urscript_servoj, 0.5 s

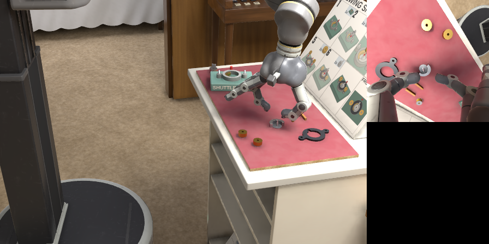R joints -5 82 -54 69 -93 -78 2, 652 -250 49, -9 6 -99, -82 56 10, 32, tips 0 -29 158, 30 125 157, 0 26 160, -30 125 157. Torso joints 905. Base. Camera 386 -1414 717, 2 86 -51, 100 -2 -1
servoj([-0.0892, 1.4285, -0.9509, 1.2086, -1.6193, -1.3688, 0.0389])
rq_move(201)
set_thumb([0.000, -0.029, 0.158])
set_index([0.030, 0.125, 0.157])
set_middle([0.000, 0.026, 0.160])
set_ring([-0.030, 0.125, 0.157])
set_torso([0.905])
set_base([0.000, 0.000, 0.0000])

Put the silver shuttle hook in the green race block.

servoj([-0.0718, 1.4812, -0.9322, 1.1694, -1.6089, -1.3372, 0.0509])
rq_move(202)
set_thumb([0.000, -0.029, 0.157])
set_index([0.030, 0.124, 0.157])
set_ring([-0.030, 0.124, 0.157])
